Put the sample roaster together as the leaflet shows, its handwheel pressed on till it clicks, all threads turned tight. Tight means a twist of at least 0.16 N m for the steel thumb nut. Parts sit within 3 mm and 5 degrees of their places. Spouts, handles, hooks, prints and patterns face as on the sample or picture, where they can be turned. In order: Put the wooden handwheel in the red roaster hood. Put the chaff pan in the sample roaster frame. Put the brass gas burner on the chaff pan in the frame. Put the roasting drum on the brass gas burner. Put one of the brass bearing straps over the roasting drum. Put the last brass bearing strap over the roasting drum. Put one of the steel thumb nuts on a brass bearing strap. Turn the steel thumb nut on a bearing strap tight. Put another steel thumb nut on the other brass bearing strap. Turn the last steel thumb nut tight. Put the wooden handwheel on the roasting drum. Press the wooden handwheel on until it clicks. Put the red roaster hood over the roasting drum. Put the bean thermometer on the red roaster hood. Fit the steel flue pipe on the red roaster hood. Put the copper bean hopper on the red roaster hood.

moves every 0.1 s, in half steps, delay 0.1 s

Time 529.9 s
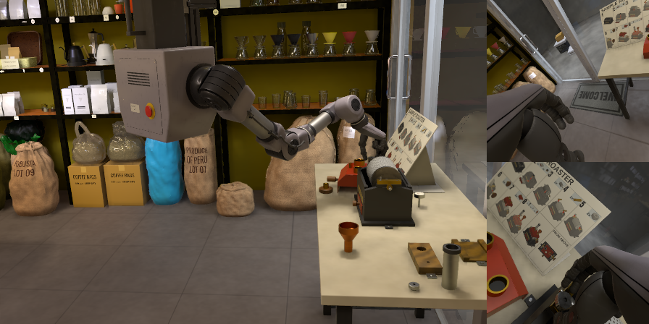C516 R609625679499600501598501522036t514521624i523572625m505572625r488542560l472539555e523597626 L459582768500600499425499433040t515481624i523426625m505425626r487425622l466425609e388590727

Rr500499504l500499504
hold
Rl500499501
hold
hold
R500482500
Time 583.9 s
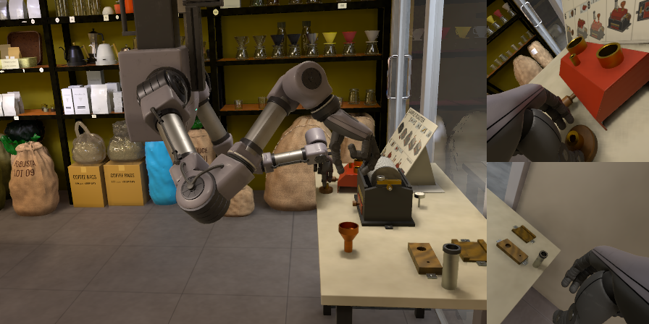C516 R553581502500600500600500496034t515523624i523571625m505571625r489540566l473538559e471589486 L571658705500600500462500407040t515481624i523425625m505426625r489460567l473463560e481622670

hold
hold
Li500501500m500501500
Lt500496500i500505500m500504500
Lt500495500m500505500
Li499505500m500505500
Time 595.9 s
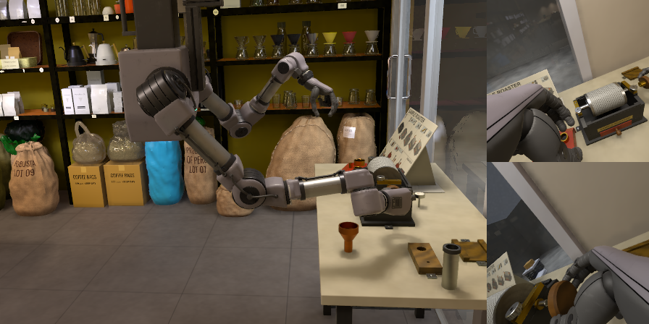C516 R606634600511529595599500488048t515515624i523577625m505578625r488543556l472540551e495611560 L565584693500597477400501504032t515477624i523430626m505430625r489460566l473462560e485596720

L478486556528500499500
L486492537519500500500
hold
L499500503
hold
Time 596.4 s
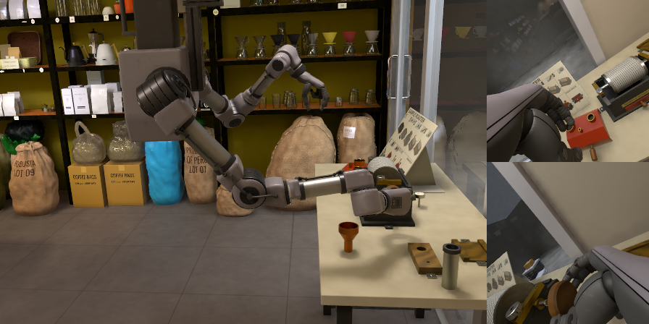C516 R606634600511529595599500488048t515515624i523577625m505578625r488543556l472540551e495611560 L560581707501600500400501504032t515477624i523430626m505430625r489460566l473462560e479589729

hold
R499500503
R501498506500498500500
R502498511
R503496512500498500500
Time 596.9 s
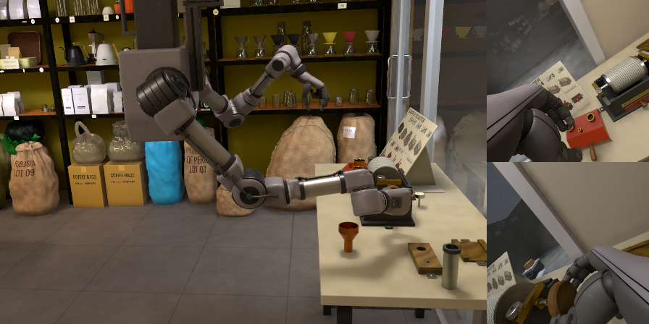C516 R606634600511529595599500488048t515515624i523577625m505578625r488543556l472540551e495611561 L560582707500600499400500504032t515477624i523430626m505430625r489460566l473462560e479589730

R502496511
R502498511499498498500
R503500512
R501500513500500500500
R500500512
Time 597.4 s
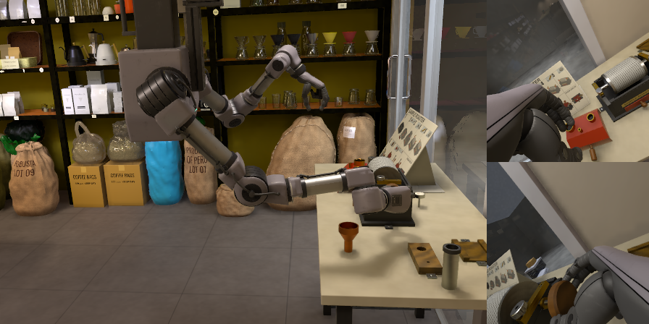C516 R606633604510529595600499490048t515515624i523577625m505578625r488543556l472540551e496609562 L560582707500600499400501504032t515477624i523430626m505430625r489460566l473462560e479589730

R500500512
R502500511
R502500511
R502500511
R501500513
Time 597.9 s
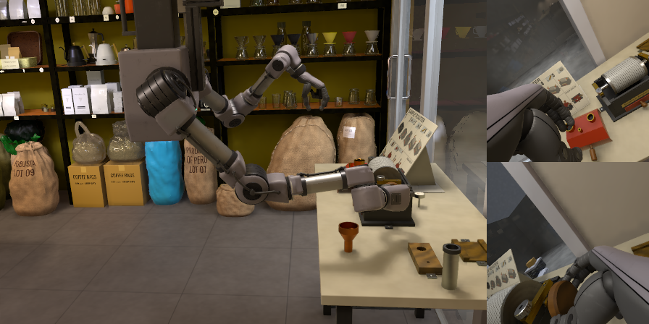C516 R607633607510529595599500490048t515515624i523577625m505578625r488543556l472540551e497609564 L560582707501600499400501504032t515477624i523430626m505430625r489460566l473462560e479589730

R500500512
R501500509
hold
hold
hold
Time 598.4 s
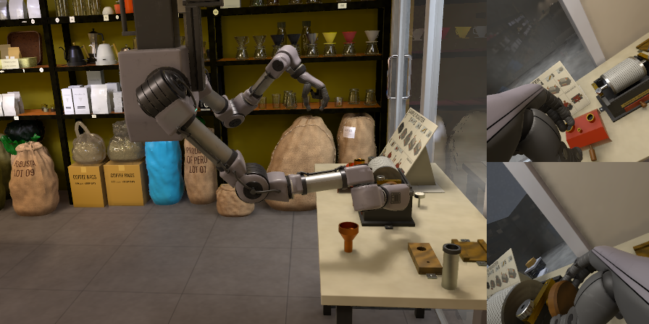C516 R607633608510529595599500490048t515515624i523577625m505578625r488543556l472540551e497608565 L560582707501600499400501504032t515477624i523430626m505430625r489460566l473462560e479589729

R500500512
R501500516
R501500521
R502500522
R503500527
R502500529
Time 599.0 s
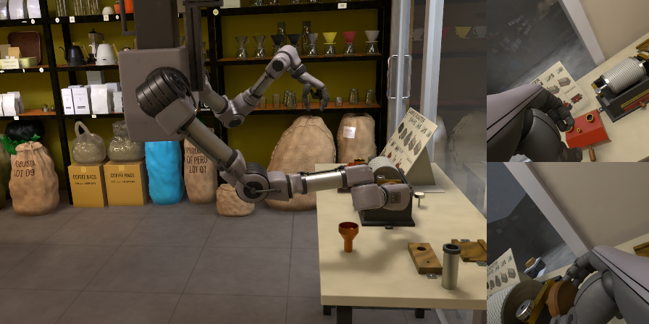C516 R607633608510529595599500489048t515514624i523577625m505577625r488543556l472540551e497608566 L560582706500600499400500504032t515477624i523430626m505430625r489460566l473462560e479589729

R500500531t505547483
hold
hold
R499500522
R500500514
R498502508
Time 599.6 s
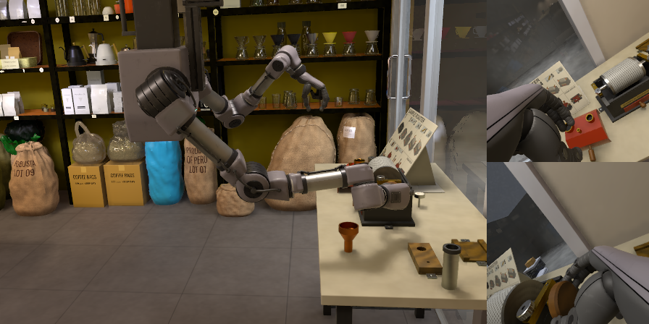C516 R607633609510530595599500489048t514514624i523576625m505577625r488543556l472540551e497608566 L560582706500600499400500504032t515477624i523430626m505430625r489460566l473462560e479589730

R498502501
R497502495
R496502490
hold
R499500494
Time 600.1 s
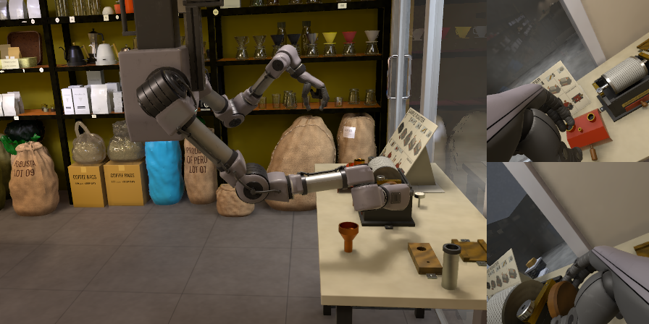C516 R607633608510529595599500490048t514514624i523576625m505577625r488543556l472540551e497609565 L560581707501600499400501504032t515477624i523430626m505430625r489460566l473462560e479589730

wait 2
R500500496t502525495i499488498m500488497
R502500499t499500500i500499500m500499500
Rt500499500i500501500m500501500
hold
R499502498t500501500i500501500m500501500
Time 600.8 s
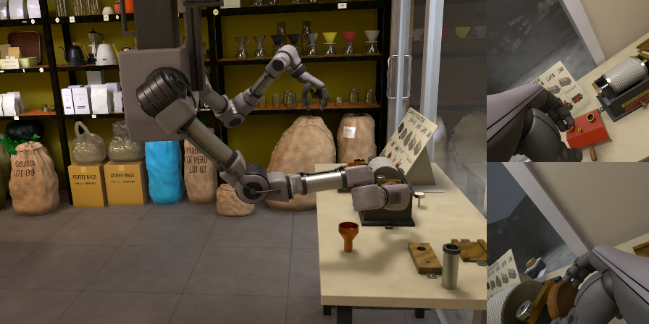C516 R607633608510529595599500490052t514511624i523577625m505578626r488543556l472540551e497608565 L560581707501600499400501504032t515477624i523430626m505430625r489460566l473462560e479589730

Rt500501500i500501500m500501500
Rt500497500i500505500m500505500
Rt501494500i501509500m500508500r500498504l500499504
Rt501492500i501510500m500509500r500497506
Rt501496500i501506500m500505500r500497507l500499505
Rt500499500i500501500m500501500r500499506l500499504
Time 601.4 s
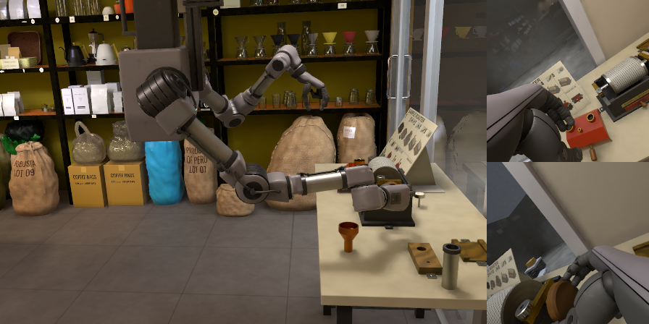C516 R607633607510529595599500490066t515506624i524587625m505586626r488541559l473539554e497609564 L560582707501600499400501504032t515477624i523430626m505430625r489460566l473462560e479589730

Rt500502500l500499504
hold
Ri500499500r500500501
hold
E502499
E517494
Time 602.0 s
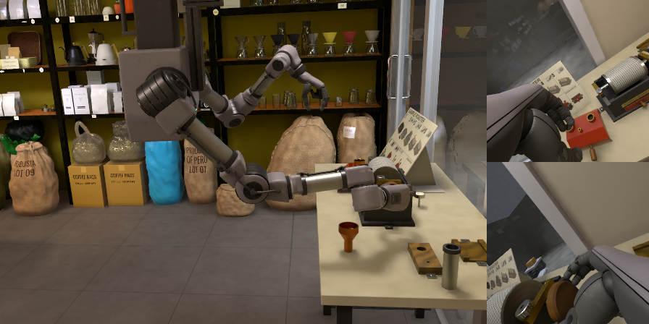C516 R607633607510529595599500490067t515506624i524587625m505588626r489540566l473538559e497609564 L560582707501600499400501504032t515477624i523430626m505430625r489460566l473462560e479589730

E542483
E567473
E574470
E559477
hold
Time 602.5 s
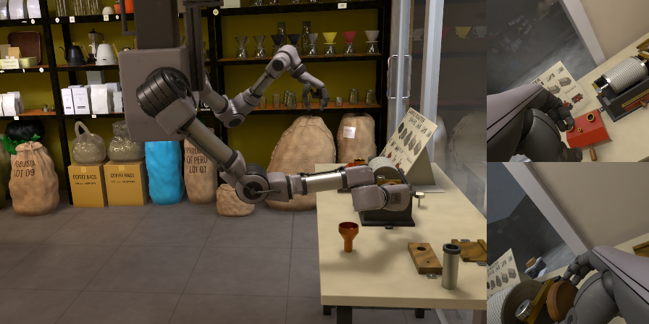C516 R607633607510529595599500490067t515506624i524587625m505588626r489540566l473538559e497609564 L560582707501600499400501504032t515477624i523430626m505430625r489460566l473462560e479589730

hold
hold
hold
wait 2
R499500496 L502502502500498500500i500499500
R495498478 L518516506500490500500t500504501i500496500m500496500
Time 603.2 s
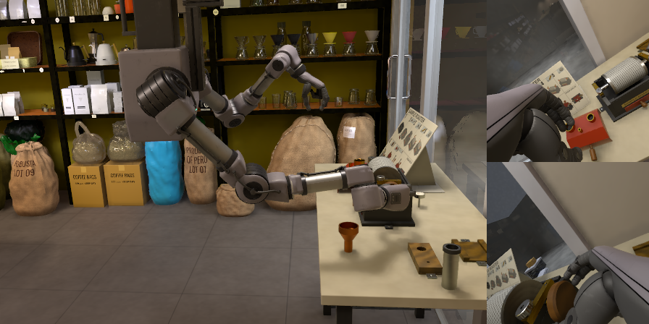C516 R607633607510529595599500490067t515506624i524587625m505588626r489540566l473538559e497609564 L560582707501600499400501504032t515477624i523430626m505430625r489460566l473462560e479589730

R490494455496500501500 L536536515500482500500t500508501i501492500m500493500
R480480435488500501500 L554556521500472500500t500510500i501490500m500490500
R468466427480498502500 L566568531502462500500t500511500i501490500m500489500
R459458423472498504500 L573576534502458502500
R455452415468498503500 L575578533502458502500m500496500
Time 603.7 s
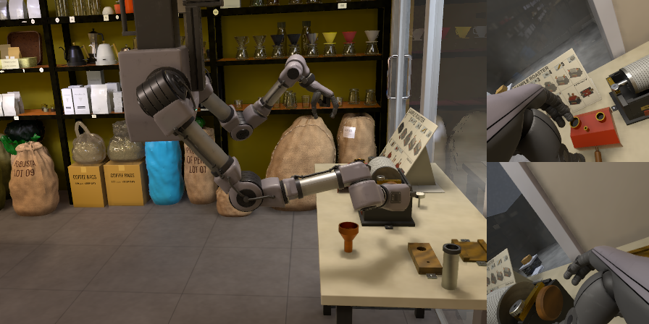C516 R602629595509537592599500490067t515506624i524587625m505588626r489540566l473538559e492613559 L571592712501600499401500483052t515486625i524419626m505419625r489460566l473462560e488600713

R455450414468498503500 L574578531502458500500
R453448414468496503500 L577580533504456499500
R453448414468496503500 L579580534504456499500
R455448414468496503500 L577576533504458499500
R453448414466496503500 L575576535502458500500
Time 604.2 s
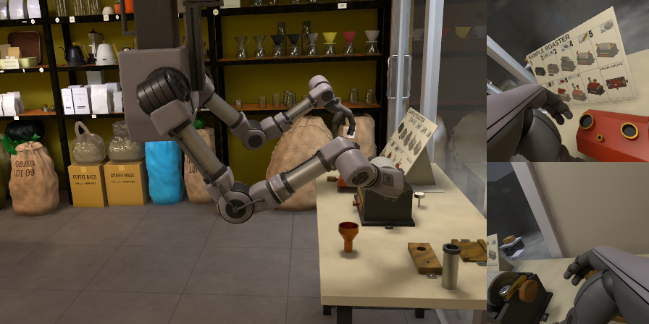C516 R590617571507563577600499491067t515506624i524587625m505588626r489540566l473538559e486617548 L592614721500600499416499446060t515491625i524416626m505416625r489460566l473462560e501603693

R453450414466498503500 L570572532502460500500
R453450414468498503500 L556556525503470497500
R453448414468496503500 L538538516503478497500
R453448412466496503500 L518522508
R453450414466496503500 L507508503
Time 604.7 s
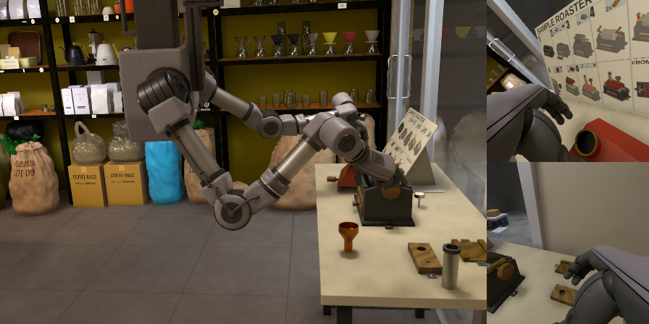C516 R577604546505584554600499493067t515506624i524587625m505588626r489540566l473538559e485614530 L608630728499600500436499423060t515491625i524416626m505416625r489460566l473462560e515590684

R451452414466496503500
R451450414466498503500
R453450416468498503500
R456452417468498503500
R456454419468498503500
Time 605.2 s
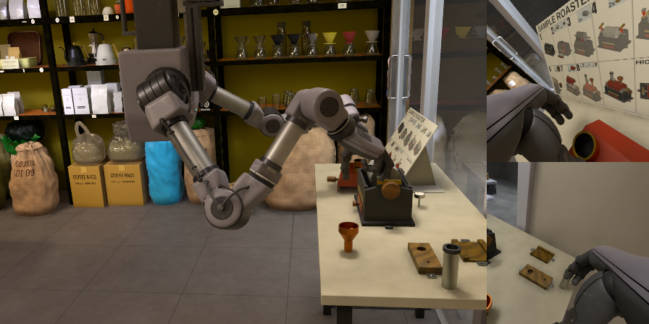C516 R563591522502597525600499495067t515506624i524587625m505588626r489540566l473538559e482604507 L609631729500600500437500422060t515491625i524416626m505416625r489460566l473462560e516589684

R457458423470498502500
R464466438476498503500
R475476458484498501500 L500500500
R490488480
R497498495498500500500
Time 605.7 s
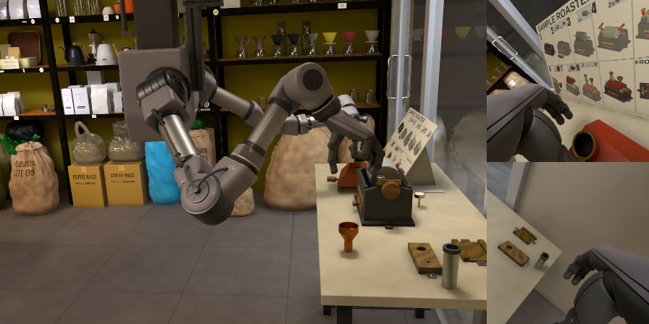C516 R553581503500600501600500497067t515506624i524587625m505588626r489540566l473538559e473590487 L609631728500600500437500422060t515491625i524416626m505416625r489460566l473462560e516589684

hold
hold
L500518500
L500538500
L498546500
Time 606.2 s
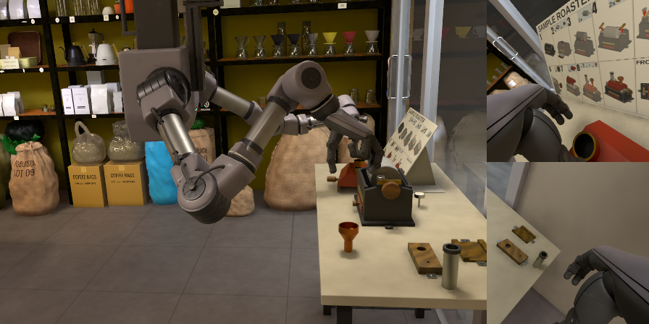C516 R553581502500600500600500497067t515506624i524587625m505588626r489540566l473538559e472589486 L609632729500600500437500422060t515491625i524416626m505416625r489460566l473462560e516589684

L498544500
L500536498
L500528498
L502514500
hold
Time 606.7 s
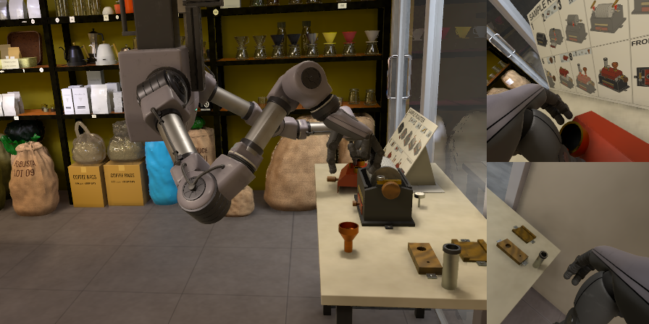C516 R553581502500600500600500497067t515506624i524587625m505588626r489540566l473538559e472589486 L609643728500600500437500422060t515491625i524416626m505416625r489460566l473462560e516590683

hold
hold
L498500500t500499500i500501500m500502500
Lt500496500i500504500m500505500
Lm500505500
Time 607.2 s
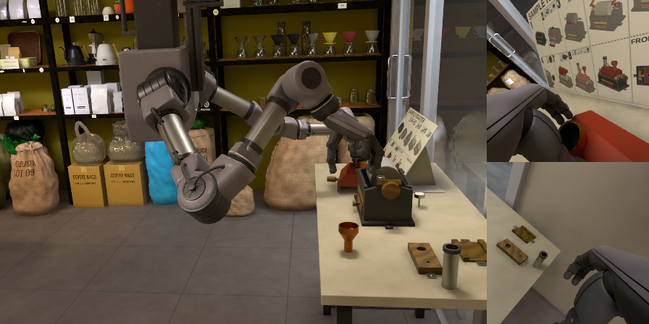C516 R553581502500600500600500497067t515506624i524587625m505588626r489540566l473538559e472589486 L609644729500600500437500422059t515490625i524417626m505416625r489460566l473462560e516589683

Lt500496500i500504500m500505500
Lt500496500i500505500m500505500
Lt500496500i500505500m500505500
Lt500496500i499506500m500505500
Lt500496500i499506500m500505500
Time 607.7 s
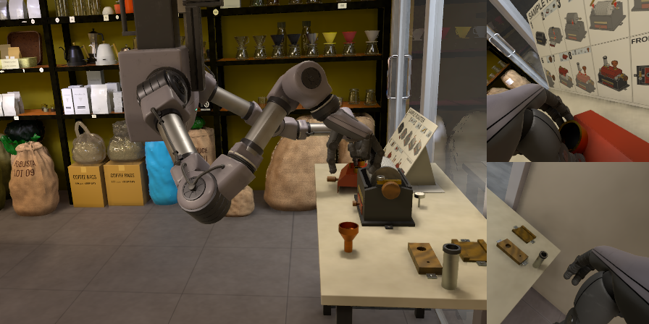C516 R553581502500600500600500497067t515506624i524587625m505588626r489540566l473538559e472589486 L609644729500600500437500422045t515484625i523424626m505425625r489460566l473462560e516590683

Lt500495500i499506500m500505500
Lt500495500i500501500m500500499
R500500498 Lt501490498i500506498m500505498l500500499
Lt502473492i499515496m500513495r500500498l500500498
Lt504459484i498523493m500521492r500500497l500500497
Lt505456482i498525492m500523491
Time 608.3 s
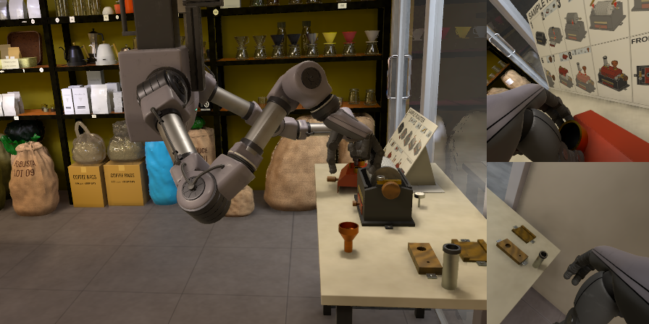C516 R553581502500600500600500497067t515506624i524587625m505588626r489540566l473538559e472589486 L609644729500600500437500422037t515480624i523427625m505427625r489460565l473462559e516590683

Lt505456482i498526492m500524491r500500497l500500498
Lr500500497l500500498
Lt505456481l500500498
Lr500500497l500500498
hold
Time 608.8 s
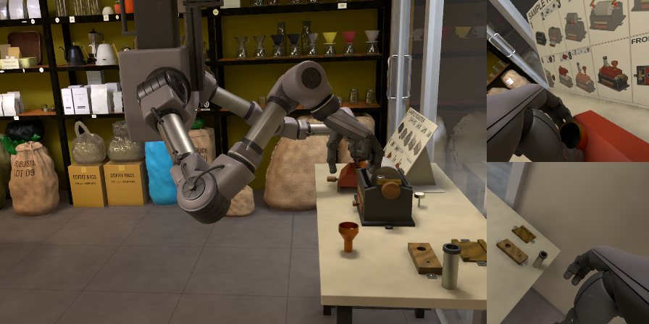C516 R553581502500600500600500497067t515506624i524587625m505588626r489540566l473538559e472589486 L609644729500600500437500422036t515479624i523429625m505428625r489460560l473462555e516590683

Lr500499497l500499498
hold
hold
Lr500499499l500499498
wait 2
L498484502
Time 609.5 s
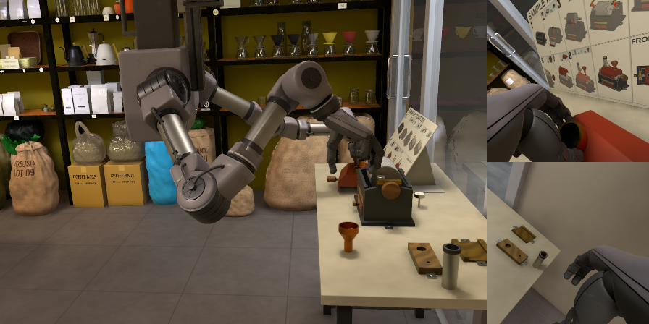C516 R553581502500600500600500497067t515506624i524587625m505588626r489540566l473538559e472589486 L609644729500600500437500422036t515479624i523428625m505428625r488458556l472461551e516590683

L498464502
L502436502
L506414501
L506394501498498500500
L504376501
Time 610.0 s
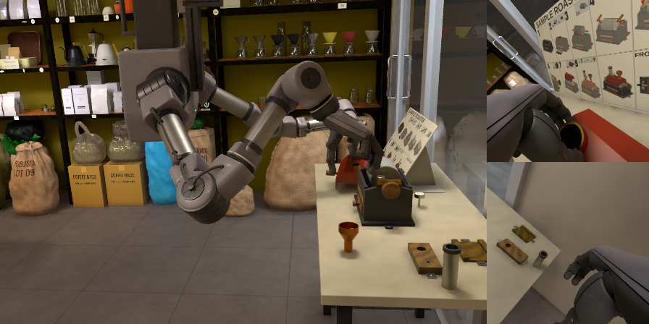C516 R552581502500600500600500497067t515506624i524587625m505588626r489540566l473538559e472589486 L608633729501600501437501422036t515480625i523429625m505429625r488458556l472461551e515591684

L502370502
L502376502
L503384497497498503500
L510394488497496503500
L521432455495490503500
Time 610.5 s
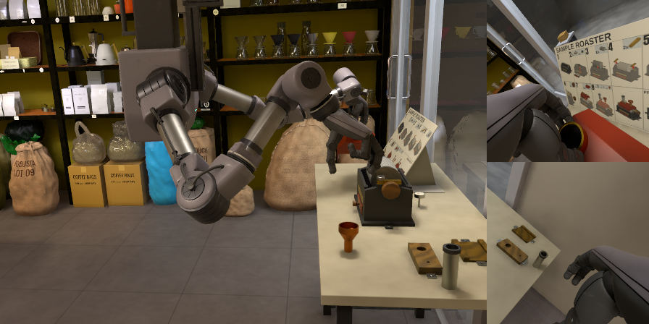C516 R552581502500600500600500497067t515506624i524587625m505588626r489540566l473538559e472589486 L609602728501600501438501421036t515480625i523429625m505429625r488458556l472461551e520582685

L530468420493486504500
L525492395495488503500
L515494386497490503500
L506498386495492503500
L505498390495494503500
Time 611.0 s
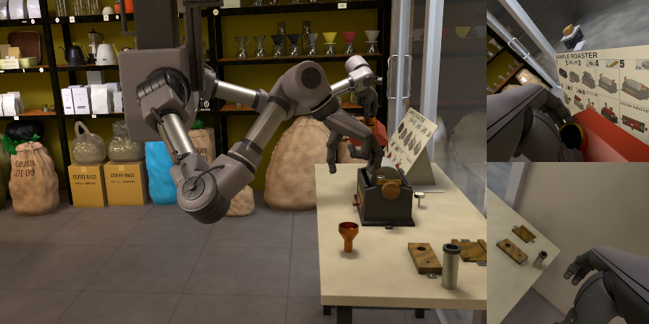C516 R553581502500600500600500497067t515506624i524587625m505588626r489540566l473538559e472589486 L614594707499600499447498415036t514480625i523430625m505429625r488458556l472461551e526574670

L507498388
L507500390
L506500394496498501500
L503500401
L503498420
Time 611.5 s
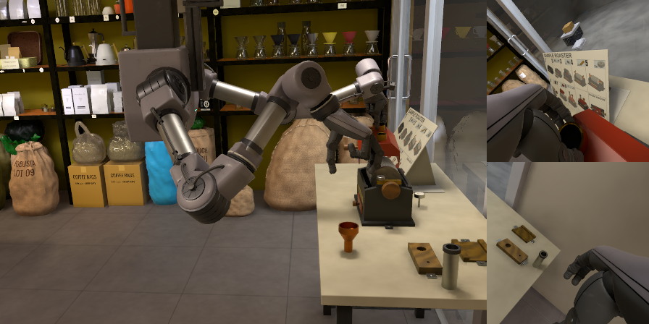C516 R553581502500600500600500497067t515506624i524587625m505588626r489540566l473538559e472589486 L615595676499600497450497414036t514480625i523430625m505429625r488458556l472461551e526573652

L505498446497500503500
L503496475
hold
L502494500
L502494500496500501500
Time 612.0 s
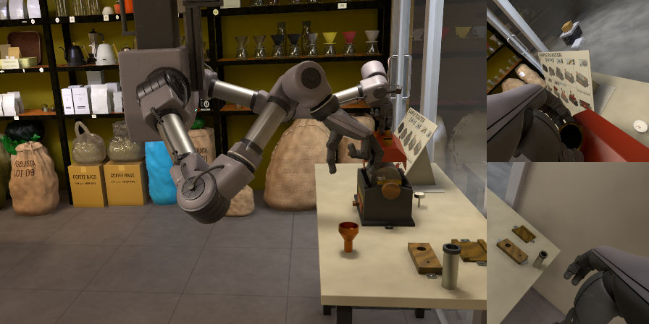C516 R553581502500600500600500497067t515506624i524587625m505588626r489540566l473538559e472589486 L615596664498600497450497413036t514480625i523430625m505429625r488458556l472461551e525571645

L502496500494500501500
L504514501486496503500
L507532503478494505500
L505540503481496506500
L502540502489498504500i498523492m500522491r500499499l500499500
